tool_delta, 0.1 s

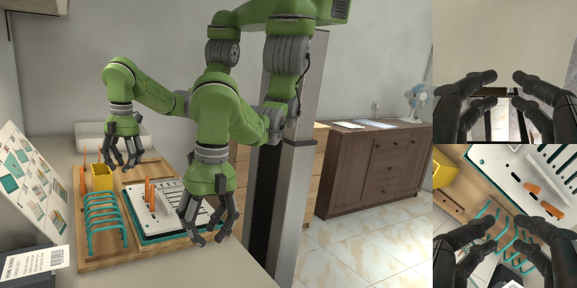R -248 308 768, 0 100 0, 95 0 -31, 21, tips 19 -19 147, 18 19 146, -18 18 146, -18 -18 147. L 2 318 474, 0 100 0, 90 0 44, 18, tips 18 16 146, 18 -17 147, -18 -17 147, -18 17 147. Base. Camera 1274, 2 28 96, 100 -7 0

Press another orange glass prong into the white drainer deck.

R506448505500500500501t500500500i500500500m500500500r500500500 L500500500500500500499t500500500i500500500m500500500r500500500 B500500500
